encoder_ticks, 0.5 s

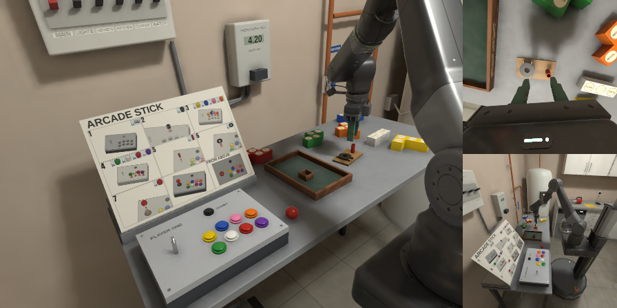R joints 30 49 78 0 53 -51, 504 -331 888, 0 0 -100, 37 -93 0, 43. Torso joints 468. Base. Camera -24 470 1305, 77 -45 -46, -54 -84 -9
2388,2608,2936,2046,2649,1463,43,468,0,0,2048

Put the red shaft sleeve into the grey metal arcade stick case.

2408,2643,2896,2047,2654,1450,43,468,0,0,2048
